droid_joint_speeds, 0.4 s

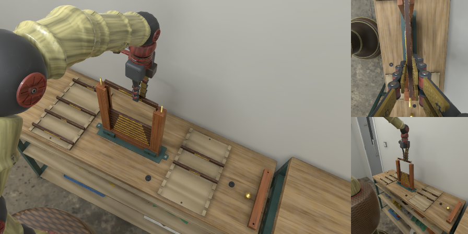R joints 1 5 27 90 3 58 86, 583 4 344, 0 5 -100, 100 1 0, 10. Torso joints 249. Base. Camera 72 -278 1103, 54 15 -83, 42 -90 12

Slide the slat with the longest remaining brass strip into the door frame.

[0.01, 0.02, 0.02, 0.01, 0.02, -0.05, -0.03, 1.00, 0.000, 0.000, 0.000, 0.000]
